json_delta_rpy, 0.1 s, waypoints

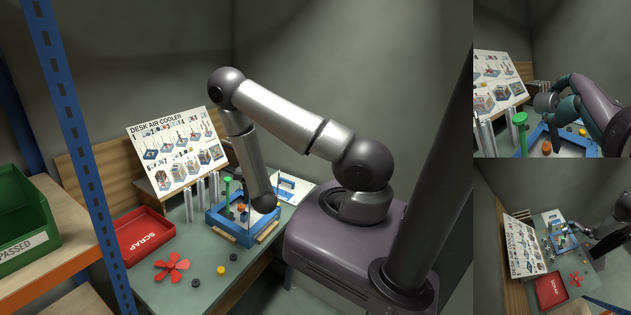R 476 -162 235, 79 -29 -53, 7 -83 55, 45, tips 14 16 124, 23 76 126, 6 77 125, -10 42 56, -22 42 51. Base. Camera -20 521 735, 55 -70 -46, -78 -63 1

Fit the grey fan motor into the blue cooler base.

{"arm": {"position": {"x": -11.8, "y": 2.8, "z": -32.7}, "rotation": {"roll": -0.7, "pitch": -7.7, "yaw": 1.1}, "grip": 0.32, "thumb": {"thumb_x": 4.6, "thumb_y": 37.1, "thumb_z": -11.2}, "index": {"index_x": -1.7, "index_y": -19.3, "index_z": -4.2}, "middle": {"middle_x": -0.3, "middle_y": -18.6, "middle_z": -6.2}, "ring": {"ring_x": -0.1, "ring_y": 0.2, "ring_z": -0.1}, "little": {"little_x": 0.6, "little_y": -0.4, "little_z": 0.3}}, "base": {"forward": -0.1, "left": -0.3, "turn_left": 0.0}}
